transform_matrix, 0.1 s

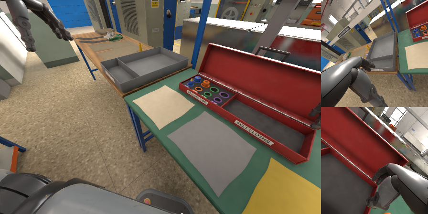R 466 -430 134, 0 1 -100, 82 -57 -1, 48, tips 17 15 124, 26 79 125, 6 79 125, -13 40 67. L 412 444 322, 0 0 -100, -100 0 0, 96, tips 17 13 122, 29 -106 123, 6 -107 125, -18 -107 121. Base. Head 14 46. Camera 128 20 416, 68 17 -72, 25 -97 0
right matrix: 0.569 0.822 -0.003 0.466 0.822 -0.569 0.006 -0.430 0.004 -0.006 -1.000 0.134; gripper: 0.048; thumb: 0.017 0.015 0.124; index: 0.026 0.079 0.125; middle: 0.006 0.079 0.125; ring: -0.013 0.040 0.067
left matrix: 0.000 -1.000 0.000 0.412 -1.000 0.000 -0.001 0.444 0.001 0.000 -1.000 0.322; gripper: 0.096; thumb: 0.017 0.013 0.122; index: 0.029 -0.106 0.123; middle: 0.006 -0.107 0.125; ring: -0.018 -0.107 0.121
base: 0.000 0.000 0.000
head: 0.249 0.798

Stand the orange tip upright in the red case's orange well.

right matrix: 0.659 0.752 -0.010 0.433 0.753 -0.659 0.005 -0.477 -0.003 -0.011 -1.000 0.134; thumb: 0.017 0.014 0.124; index: 0.027 0.079 0.125; ring: -0.013 0.041 0.067
left matrix: 0.000 -1.000 0.000 0.412 -1.000 0.000 0.000 0.445 0.000 0.000 -1.000 0.322
